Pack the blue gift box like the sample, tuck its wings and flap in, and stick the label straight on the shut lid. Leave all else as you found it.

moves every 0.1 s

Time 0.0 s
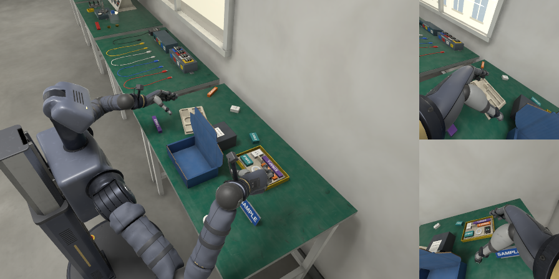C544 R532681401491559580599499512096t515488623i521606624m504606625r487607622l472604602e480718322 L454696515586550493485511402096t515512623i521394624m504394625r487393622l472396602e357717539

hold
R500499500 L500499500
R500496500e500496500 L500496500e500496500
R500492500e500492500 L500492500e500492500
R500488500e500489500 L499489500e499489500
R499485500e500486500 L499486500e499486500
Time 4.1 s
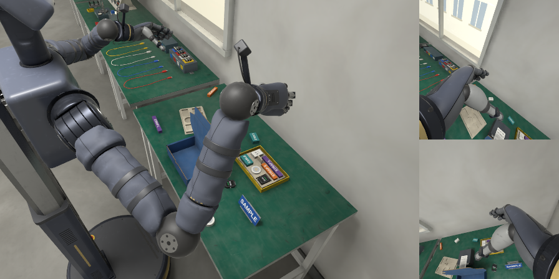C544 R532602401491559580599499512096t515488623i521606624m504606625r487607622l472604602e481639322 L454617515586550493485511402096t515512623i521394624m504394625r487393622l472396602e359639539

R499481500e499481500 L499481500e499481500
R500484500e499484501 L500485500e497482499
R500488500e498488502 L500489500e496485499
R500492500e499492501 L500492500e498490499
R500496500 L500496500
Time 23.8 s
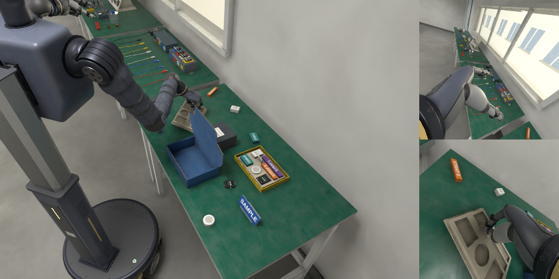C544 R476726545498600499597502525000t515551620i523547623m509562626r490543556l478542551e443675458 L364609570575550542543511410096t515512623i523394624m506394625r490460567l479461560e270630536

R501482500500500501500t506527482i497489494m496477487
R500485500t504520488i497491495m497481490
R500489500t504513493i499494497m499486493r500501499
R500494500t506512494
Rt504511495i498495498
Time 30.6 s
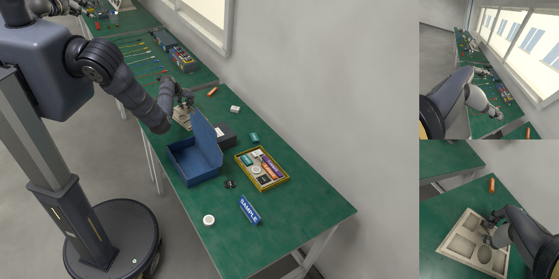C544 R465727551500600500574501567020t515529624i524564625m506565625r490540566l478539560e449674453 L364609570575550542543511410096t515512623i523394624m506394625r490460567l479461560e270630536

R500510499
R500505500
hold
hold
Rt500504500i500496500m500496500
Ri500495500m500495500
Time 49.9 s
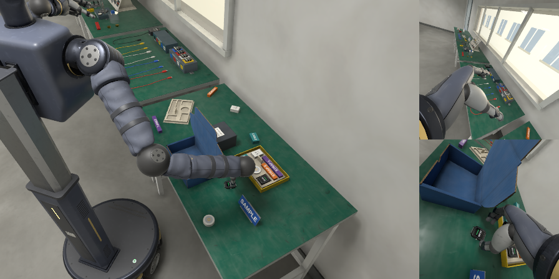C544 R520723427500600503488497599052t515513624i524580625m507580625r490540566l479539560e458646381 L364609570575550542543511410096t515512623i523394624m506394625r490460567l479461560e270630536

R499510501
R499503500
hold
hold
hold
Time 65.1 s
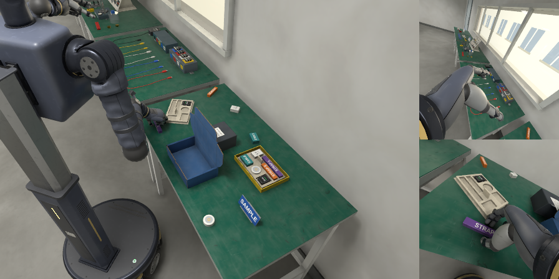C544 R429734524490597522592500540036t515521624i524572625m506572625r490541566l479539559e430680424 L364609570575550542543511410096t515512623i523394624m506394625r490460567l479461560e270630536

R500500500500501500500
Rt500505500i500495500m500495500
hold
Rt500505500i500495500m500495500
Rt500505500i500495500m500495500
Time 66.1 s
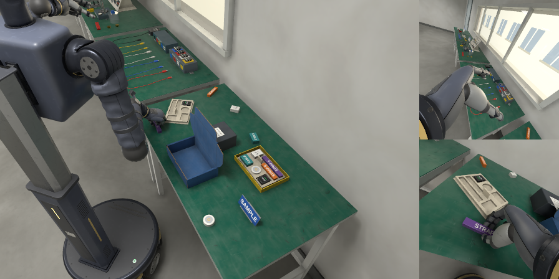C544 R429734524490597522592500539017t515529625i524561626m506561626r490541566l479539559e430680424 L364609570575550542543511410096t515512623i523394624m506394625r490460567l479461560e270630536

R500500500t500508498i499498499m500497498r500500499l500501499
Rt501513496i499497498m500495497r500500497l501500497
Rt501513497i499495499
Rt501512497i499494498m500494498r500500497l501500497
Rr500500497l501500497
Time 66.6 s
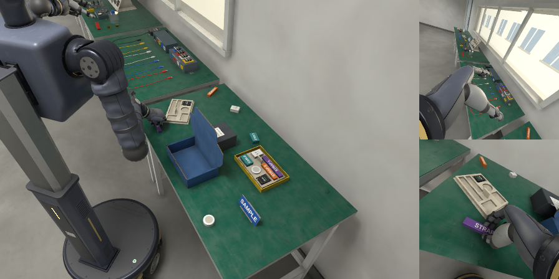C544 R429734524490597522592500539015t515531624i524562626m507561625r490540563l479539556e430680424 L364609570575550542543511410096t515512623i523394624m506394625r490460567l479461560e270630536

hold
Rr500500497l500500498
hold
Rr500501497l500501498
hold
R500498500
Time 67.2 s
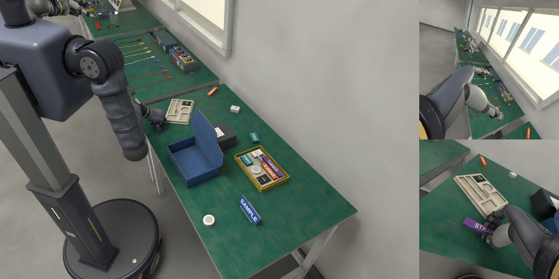C544 R429734524490597522592500539015t515531624i523561625m507561625r490541558l479540552e430680424 L364609570575550542543511410096t515512623i523394624m506394625r490460567l479461560e270630536

R500495500r499501498l500501499
R500487500
R501477500e505499501
R506472512502504500500r500501499l500501499e506501512
R515472531506512500500e508502533
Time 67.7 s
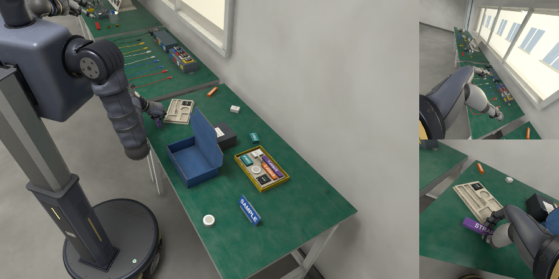C544 R430725526491597524593499537015t515531624i523561625m507561625r490542556l478541551e432680426 L364609570575550542543511410096t515512623i523394624m506394625r490460567l479461560e270630536

R521480547507519500500e514499553
R524490555506523500500e518493568
R526499557501524501500e509488575
R527504555494523502500e493483578
R521509546491518503500e485479570
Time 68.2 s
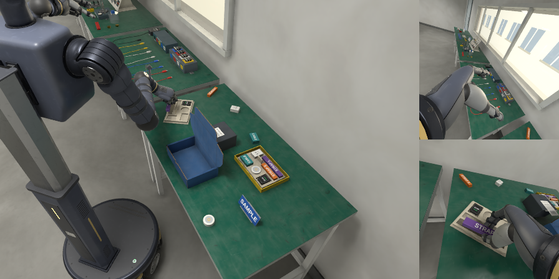C544 R444722556502596527600500494015t515531624i523561625m507561625r490542556l478542551e435676461 L364609570575551542543511410096t515512623i523394624m506394625r490460567l479461560e270630536

R511517527494510502500
R504522510497504501500
R502517501
R501509499
hold
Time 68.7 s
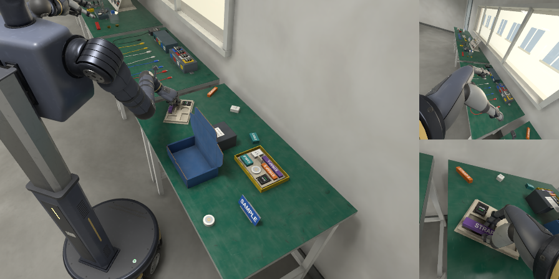C544 R446729561502597523599501488015t515531624i523561625m507561625r490542556l478542551e431671474 L364609570575550542543511410096t515512623i523394624m506394625r490460567l479461560e270630536

hold
hold
hold
hold
hold
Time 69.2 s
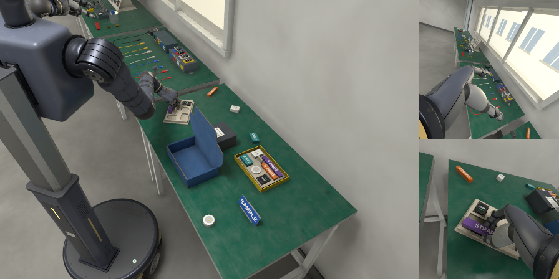C544 R446729561502597523599501488015t515531624i523561625m507561625r490542556l478542551e431671473 L364609570575550542543511410096t515512623i523394624m506394625r490460567l479461560e270630536

hold
R499500500
hold
R499501500
hold
R500502500
R500504500
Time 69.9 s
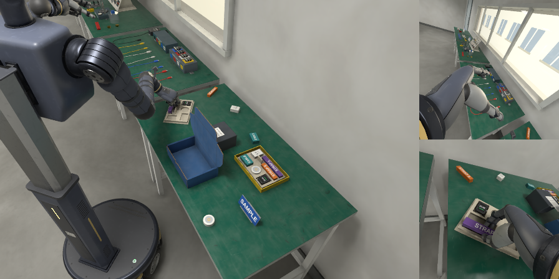C544 R446730561502597523599501488015t515531624i523561625m507561625r490542556l478542551e431671473 L364609570575550542543511410096t515512623i523394624m506394625r490460567l479461560e270630536

R500504500
R500502500
hold
Rt501509498i500496499m499495498
Rt500503499i500499499m500498499
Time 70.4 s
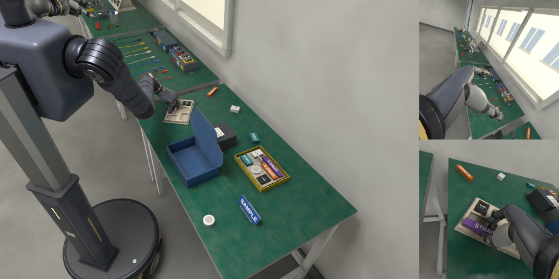C544 R446731561502597523599501488016t515530624i524561625m506561625r490542556l478542551e430671474 L364609570575550542543511410096t515512623i523394624m506394625r490460567l479461560e270630536

Rt500499500i500501500m500501500
Rt500498500i500502500m500502500
Rt500497500i500504500m500504500
Rt500497500m500504500
hold
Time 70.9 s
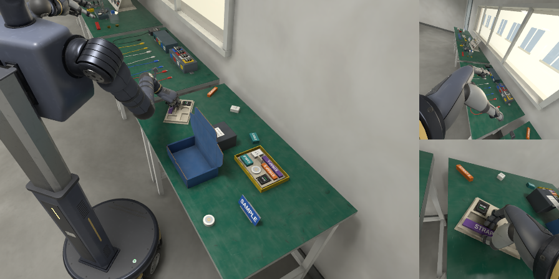C544 R446731561502597523599501488023t515527625i524565625m507565625r490542556l478542551e430671474 L364609570575550542543511410096t515512623i523394624m506394625r490460567l479461560e270630536

Rt500499500
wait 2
R500497500
R500492500t500497500i500504500m500506500r500499502l500499501
R500480499t500488500i500513500m500514500r500499504l500499503
R500469495500501500500t500484500i500518500m500517500l501498506
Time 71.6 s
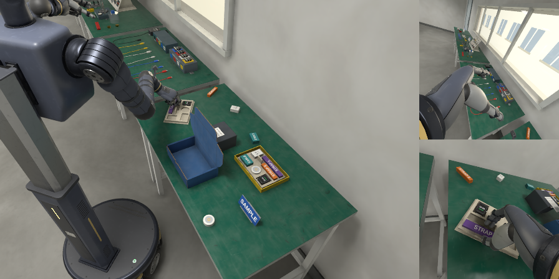C544 R446729561502597523599501488029t515524625i524568625m507569625r490542557l478541551e431672473 L364609570575550542543511410096t515512623i523394624m506394625r490460567l479461560e270630536

R498470473500506499500r500499506
R497478449500510499500i500507500l500499502e505516462
R497486436501512500500r500499505l500500502e505517451
R499491432502513500500r500500502e503515447
R500495431502513500500r500500502l501499502e501511444
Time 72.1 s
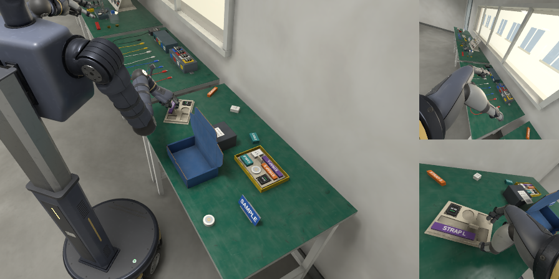C544 R445716536506597524596501472059t515510625i524584625m507584625r490540565l478539557e433679453 L364609570575550542543511410096t515512623i523394624m506394625r490460567l479461560e270630536

R502496432502512499500l500500502e500507443
R503497432502512499500l500500502e498503442
R505498432502512499500e487501439
R507499432502513499500e483496439
R509500432501513498500e477492439
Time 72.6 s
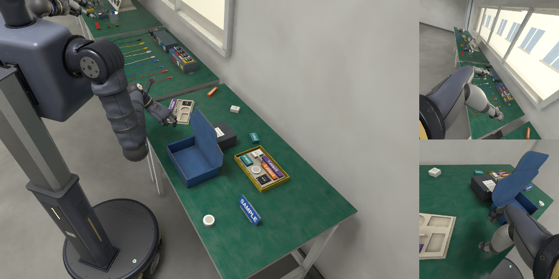C544 R448714500513596527587502451060t515509625i524584625m507584625r490540566l478539560e430680421 L364609570575550542543511410096t515512623i523394624m506394625r490460567l479461560e270630536

R512500433500512497500e480486442
R513500434499512497500e488482446
R515500436497513496500e488479451
R516501437496513496500e481477456
R518501437494513497500e483477461
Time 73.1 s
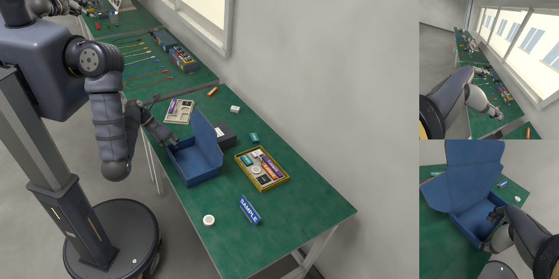C544 R456714465524595520574496433060t515509625i524584625m507584625r490540566l478539560e421670392 L364609570575550542543511410096t515512623i523394624m506394625r490460567l479461560e270630536

R520500438493513498500e491477467
R523500439491513500500e497478472
R526501440491513503500e500479476
R528501440492513507500e502479478
R530501441494513509500e503479479
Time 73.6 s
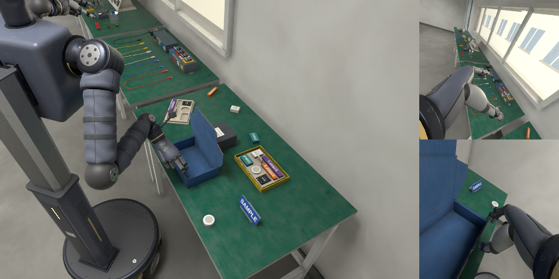C544 R469714431522597501556488418060t515509625i524584625m507584625r490540566l478539560e419657377 L364609570575550542543511410096t515512623i523394624m506394625r490460567l479461560e270630536

R532502441497513509500e504479481
R533502442498513510500e505481484
R535502442500512511500e507483487
R537504443501512510500e511486490
R538506444502512509500e512494497
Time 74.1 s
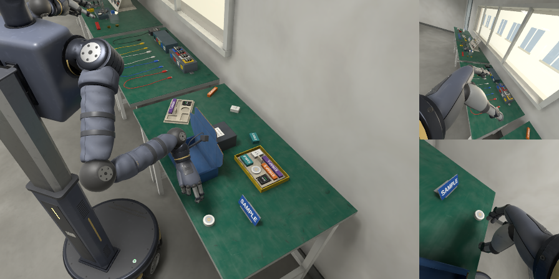C544 R486716400503600496538495408060t515509625i524584625m507584625r490540566l478539560e422648368 L364609570575550542543511410096t515512623i523394624m506394625r490460567l479461560e270630536

R537509449502512509500e511506506
R525518466502509506500
R511525484500505503500
R503521495
R500513500
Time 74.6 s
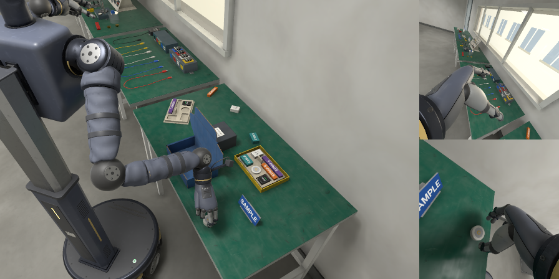C544 R497725384492600498525500403060t515509625i524584625m507584625r490540566l478539560e427652372 L364609570575550542543511410096t515512623i523394624m506394625r490460567l479461560e270630536

hold
hold
hold
hold
hold
R501504500501497500500
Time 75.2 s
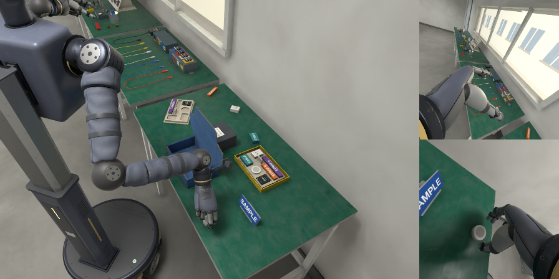C544 R497727385493600498526500403060t515509625i524584625m507584625r490540566l478539560e427652373 L364609570575550542543511410096t515512623i523394624m506394625r490460567l479461560e270630536

R501509500501493499500
R501514500500492499500
R501516500500493500500
R501514501500495500500
R500510500
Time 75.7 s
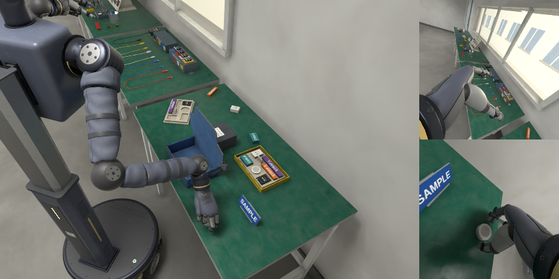C544 R498733385494600498537500407060t515509625i524584625m507584625r490540566l478539560e426653373 L364609570575550542543511410096t515512623i523394624m506394625r490460567l479461560e270630536

R500505500
R500502500
hold
Rt500504500i500496500m500496500
Rt500505500i500495500m500495500
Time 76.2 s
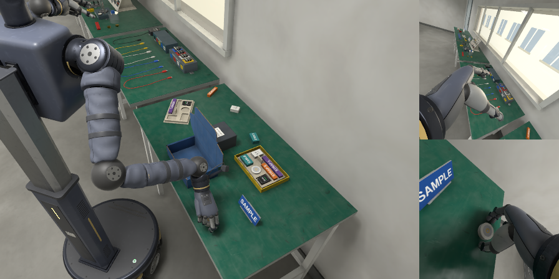C544 R498735385494600498537500407056t515511625i524582625m507582625r490540566l478539560e426653374 L364609570575550542543511410096t515512623i523394624m506394625r490460567l479461560e270630536

Ri500495500m500495500
Rt500504500i500495500m500495500
Rt500504500i500495500m500495500
Rt500504500i500495500m500495500
Rt500504500i500495500m500495500
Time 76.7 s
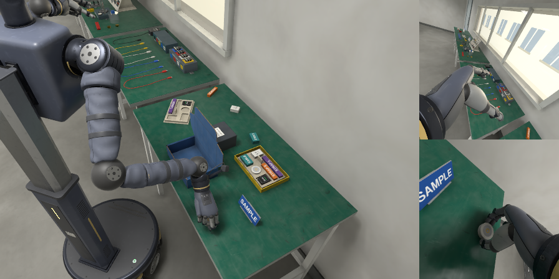C544 R498735385494600498537500407043t515517625i524575625m507575625r490540566l478539560e426653374 L364609570575550542543511410096t515512623i523394624m506394625r490460567l479461560e270630536

Rt500504500i500495500m500495500
Rt500504500i500495500m500495500
Rt500501500i499500500m500499500
Rt500506499i500499500m500498499l501500499
Rt501512498i499496499m499496498r500500497l501500497
Rt501514497i500494499m499494498
Rr500500497l501500497
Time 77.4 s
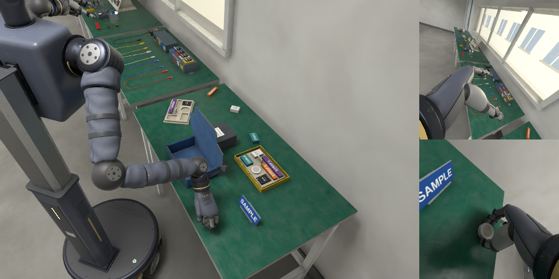C544 R498735385494600498537500407037t515520624i524572625m506572625r490540564l479539557e426653374 L364609570575550542543511410096t515512623i523394624m506394625r490460567l479461560e270630536

Rt501513498i499492499m500492498r500500497l501500498
Rl501500498
Rr500500497l500500498
Ri499493498m500493498r500500497l500500498
hold
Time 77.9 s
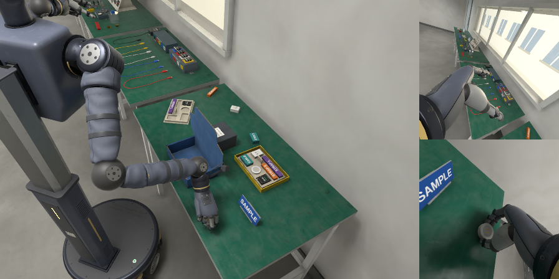C544 R498735385494600498537500407036t515519625i523571626m506571625r490540560l479539554e426653374 L364609570575550542543511410096t515512623i523394624m506394625r490460567l479461560e270630536

R500499500t500514497m500494498r500501498l500501498
R500496500
R500490500
R500477500i500494499r499501498l500501499e500489490
R497466504500498500500e495486488
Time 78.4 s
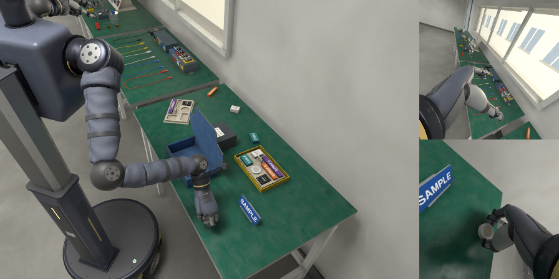C544 R498730385494600498537500407036t514519624i524571625m506571625r490541557l479541552e426651372 L364609570575550542543511410096t515512623i523394624m506394625r490460567l479461560e270630536

R486465522498490498500e480494494
R473470542497481495500t502514498m500493498r500502499l500501499e472498497
R467479556496477493500e477499498
R465486561495477492500e491499499
R467492564496477491500e500503502
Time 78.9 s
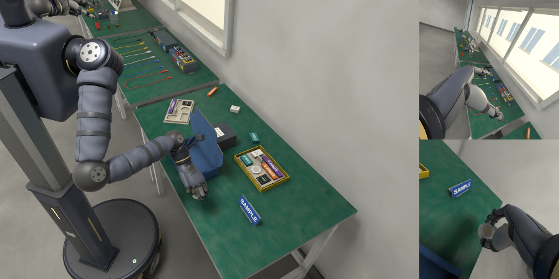C544 R485716406505599491563490423036t515520625i524571625m506571625r490543556l478542551e417649369 L363609570575550542543511410096t515512623i523394624m506394625r490460567l479461560e270630536

R469495564498477490500e503508507
R471496564499477490500e503514511
R473497564501476490500e498518515
R475498565503476491500
R477499565505476493500
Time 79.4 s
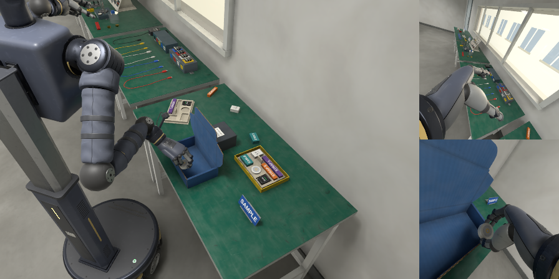C544 R470713441526596497586475456036t515520625i524571625m506571625r490543556l478542551e417657376 L364609570575550542543511410096t515512623i523394624m506394625r490460567l479461560e270630536

R481500566506476496500e512517519
R485501566505476498500e518518521
R488501566504476501500e522520526
R490500567502476503500e524521531
R493500569499476503500e526521538
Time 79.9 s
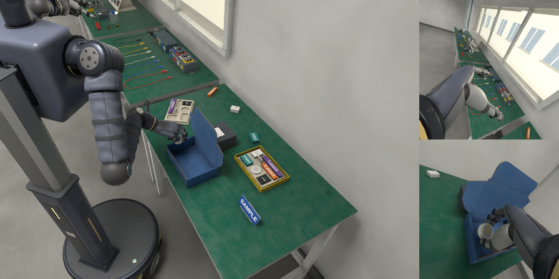C544 R462713477526595516597475495036t515520625i524571625m506571625r490543556l478542551e426667389 L364609570575550542543511410096t515512623i523394624m506394625r490460567l479461560e270630536

R495501570496476503500e527521544
R498502570494476504500e528519550
R500502570493477504500e528516555
R502502571491477503500e528511560
R504504571490477503500e527506564
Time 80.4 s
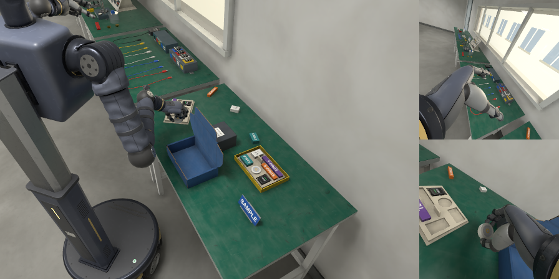C544 R459714514514598513590482539036t515520625i524571625m506571625r490543556l478542551e440677417 L364609570575550542543511410096t515512623i523394624m506394625r490460567l479461560e270630536

R507505571489477504500e526500565
R509507571489477504500e523494566
R510510570490476504500e520489564
R510516564492477504500e516485558
R508525542495484503500
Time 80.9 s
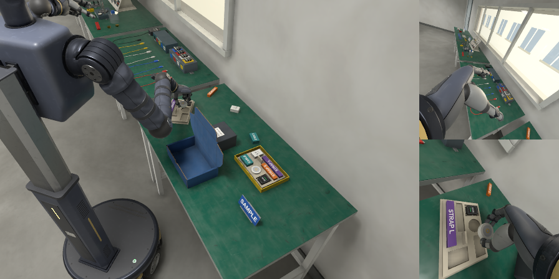C544 R463719550506600498566497575036t515520625i524571625m506571625r490543556l478542551e451673452 L364609570575550542543511410096t515512623i523394624m506394625r490460567l479461560e270630536

R504532518499492501500
R501527503
R500515499501500501500
R500506499
hold
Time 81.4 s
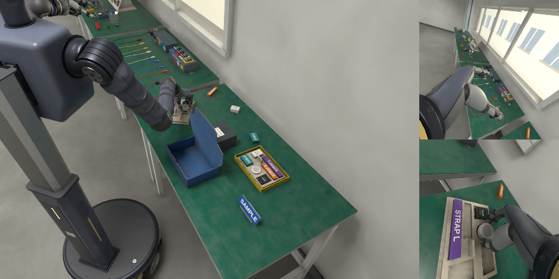C544 R464730555506600497561499579036t515520625i524571625m506571625r490543556l478542551e450672456 L364609570575550542543511410096t515512623i523394624m506394625r490460567l479461560e270630536

hold
hold
hold
R501500499
R501500500
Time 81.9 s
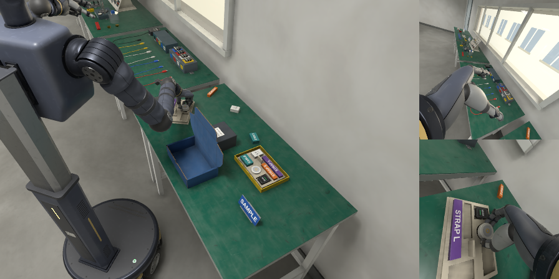C544 R464730555505600497561499579036t515520625i524571625m506571625r490543556l478542551e450673456 L364609570575550542543511410096t515512623i523394624m506394625r490460567l479461560e270630536

R501500501499499501500
hold
R501500500
R500501500
R500502500
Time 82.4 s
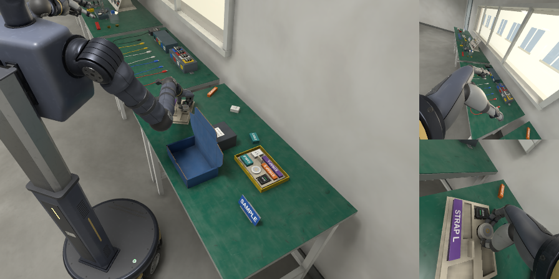C544 R464730555504600496560500580036t515520625i524571625m506571625r490543556l478542551e450672457 L364609570575550542543511410096t515512623i523394624m506394625r490460567l479461560e270630536

R500502500
R500502500i498493498
hold
hold
Rt501511498i499495499m500495499
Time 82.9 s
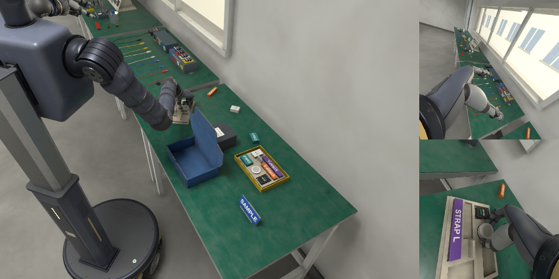C544 R464731555504600496560500580036t515520625i523571625m506571625r490543556l478542551e450672457 L364609570575550542543511410096t515512623i523394624m506394625r490460567l479461560e270630536

Rt500504500i500498500m500498500
Rt500499500i500501500m500501500
Rt500498500i500502500m500502500
Rt500497500i500503500m500503500
Rt500496500i500504500m500504500
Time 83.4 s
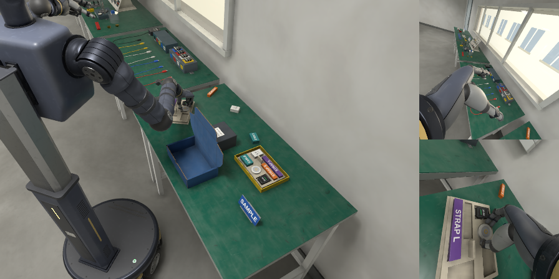C544 R464731555504600496560500580042t515517625i523574625m506574626r490543556l478542551e450672457 L364609570575550542543511410096t515512623i523394624m506394625r490460567l479461560e270630536

Ri500505500m500506500r500498504l500498504
Rr500499504l500499503
Rt500500499r500498507l501498506
Rr500500504
Rt500501500r500500504l500500503
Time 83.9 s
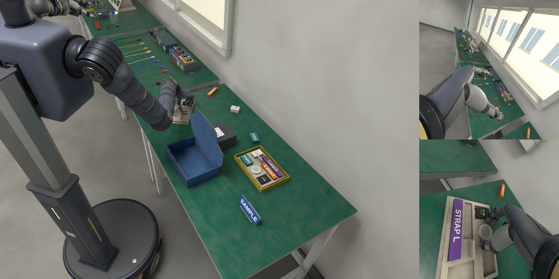C544 R464731555504600496560500580049t515515624i523578625m506579626r490541563l479539557e450672457 L364609570575550542543511410096t515512623i523394624m506394625r490460567l479461560e270630536

Rr500500502l500500502
Rr500500502l500500502
Rl501499502
Rr500499501
Rr500499501
R500497500r500499501
R500491500m500499500
R500479500
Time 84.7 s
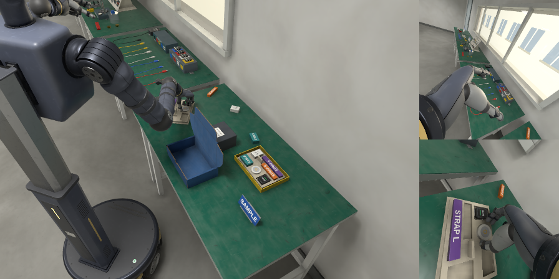C544 R464729555504600496560500580049t515515625i523578625m506579626r490540566l479539560e450672457 L364609570575550542543511410096t515512623i523394624m506394625r490460567l479461560e270630536

R500465499
R502449499
R503439499501498499500
R507435497504494496500e523489495
R511438494507489493500
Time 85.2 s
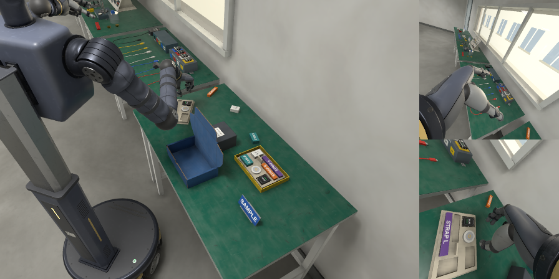C544 R466703555507600500557496582048t515515625i523578625m506578626r490540566l479539560e457669455 L364609570575550542543511410096t515512623i523394624m506394625r490460567l479461560e270630536

R519451490511482489500
R525466486513476486500
R529472484513472487500
R530468486512472490500
R523454490509479494500
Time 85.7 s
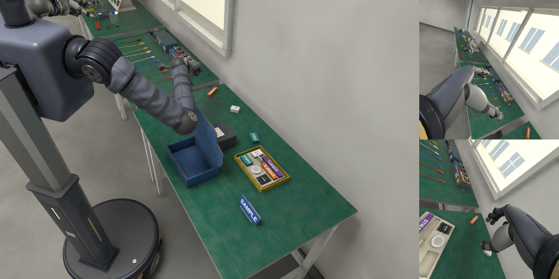C544 R479681549522593528514469594048t515515625i523578625m506578626r490540566l479539560e478656434 L364609570575550542543511410096t515512623i523394624m506394625r490460567l479461560e270630536

R515443494506487497500
R506446497504494499500
R501458499
R500473500
R501485500
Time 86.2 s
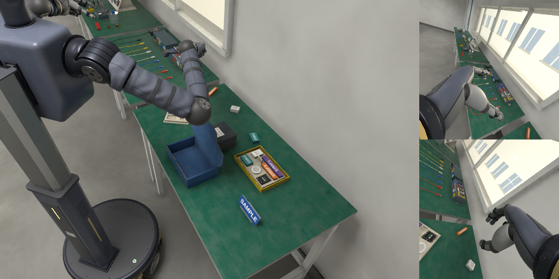C544 R483657548521591536502462593048t515515625i523578625m506578626r490540566l479539560e488642431 L364609570575550542543511410096t515512623i523394624m506394625r490460567l479461560e270630536

R501494500
hold
hold
hold
B499500499
B495500490
